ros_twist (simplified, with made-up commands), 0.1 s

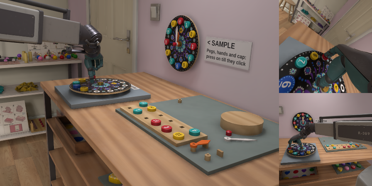R 670 387 70, 13 8 -99, 42 90 13, 80, tips 15 0 122, 24 95 122, 6 95 123, -8 31 78, -18 32 70. Base. Camera 137 -738 350, 55 79 -27, 82 -57 2

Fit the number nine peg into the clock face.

twist: {linear: {x: -0.004, y: -0.005, z: -0.039}, angular: {x: 0.00, y: 0.00, z: 0.00}}
gripper: {position: 0.080}
thumb: {thumb_x: 0.000, thumb_y: 0.000, thumb_z: 0.000}
index: {index_x: 0.000, index_y: 0.000, index_z: 0.000}
middle: {middle_x: 0.000, middle_y: 0.000, middle_z: 0.000}
ring: {ring_x: 0.000, ring_y: 0.000, ring_z: 0.000}
little: {little_x: 0.000, little_y: 0.000, little_z: 0.000}
cmd_vel: {linear: {x: 0.000, y: 0.000}, angular: {z: 0.00}}
